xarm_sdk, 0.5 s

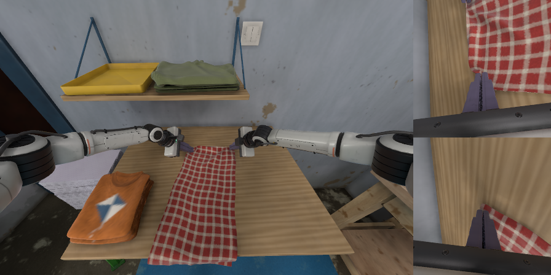R 687 -138 869, 57 25 -78, -81 -1 -59, 2. L 671 84 866, 43 -46 -78, -87 0 -48, 3. Base. Head 0 40. Camera 155 0 1385, 77 0 -64, 0 -100 0
right.set_servo_cartesian([686.7, -138.0, 869.3, -142.8, 11.5, -80.9])
right.set_gripper_position(11)
left.set_servo_cartesian([671.2, 83.6, 866.1, -148.0, -23.7, -103.9])
left.set_gripper_position(17)
base.move(0.0, 0.0, 0.0)
head.move(-0.1, 40.1)

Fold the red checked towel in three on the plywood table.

right.set_servo_cartesian([735.5, -139.0, 868.1, -135.9, 11.0, -79.5])
right.set_gripper_position(0)
left.set_servo_cartesian([715.0, 85.4, 865.4, -135.7, -18.9, -107.0])
left.set_gripper_position(21)
